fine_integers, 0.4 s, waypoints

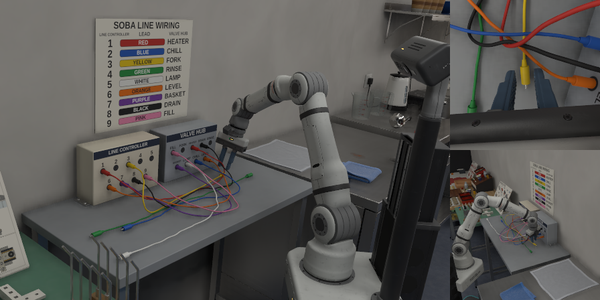R 381 -450 49, 23 9 -97, 91 -38 18, 23. Base. Camera 436 1271 681, -3 -95 -32, -100 0 9
38115,-44995,4926,25412,17136,3786,2264,0,0,0

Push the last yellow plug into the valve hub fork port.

38110,-44878,5133,25263,16965,3064,2263,0,-7,5
